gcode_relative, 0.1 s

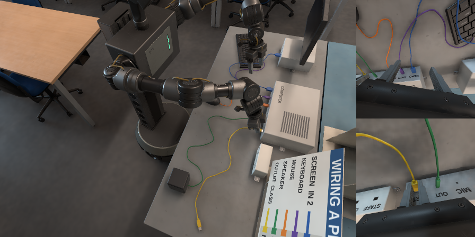R 728 -69 901, 33 5 -94, -16 99 0, 14. L 584 228 992, 24 -7 -97, 30 95 0, 75. Base. Camera 735 -666 1868, -34 40 -85, 85 52 -10

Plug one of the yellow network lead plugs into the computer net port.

T1 G91 G1 X1.9 Y0.3 Z0.1 A0.0 B0.0 C0.0 S0.2
